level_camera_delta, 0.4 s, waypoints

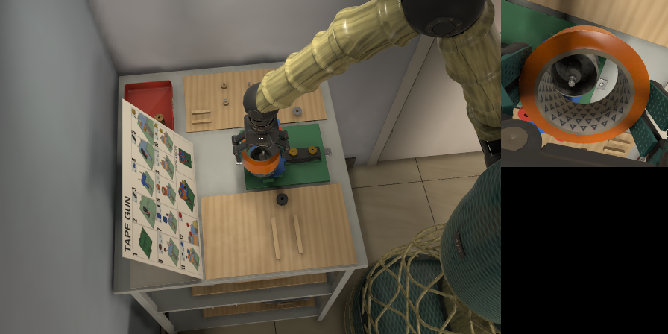R 16 1143 645, -1 100 0, -99 -1 -11, 106. Base. Camera 1286, -1 89 46, 100 1 0

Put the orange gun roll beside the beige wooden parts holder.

R473518418500500500490 B500500500
